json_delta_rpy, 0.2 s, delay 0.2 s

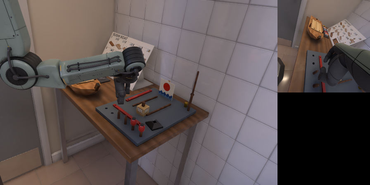R 459 43 949, 0 1 -100, 17 98 1, 10, tips 22 35 128, 23 77 131, 8 52 89, -13 48 79. Base. Camera 230 -644 1372, 38 80 -46, 92 -37 10

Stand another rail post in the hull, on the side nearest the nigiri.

{"arm": {"position": {"x": 0.4, "y": -0.2, "z": -8.7}, "rotation": {"roll": 0.0, "pitch": -0.1, "yaw": -0.3}}}
